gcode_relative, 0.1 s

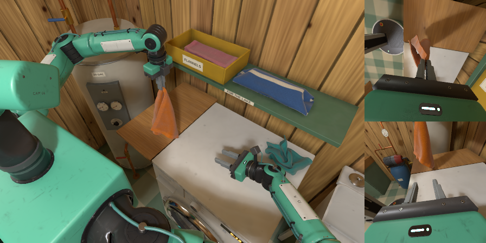R 501 -241 173, 11 94 -31, 99 -12 -1, 40. L 562 89 350, 1 0 -100, 99 -15 1, 4. Base. Camera 52 -377 899, 54 39 -75, 56 -83 -3

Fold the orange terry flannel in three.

T2 G91 G1 X-3.2 Y-13.0 Z7.6 A-0.2 B0.1 C0.4 S4.4
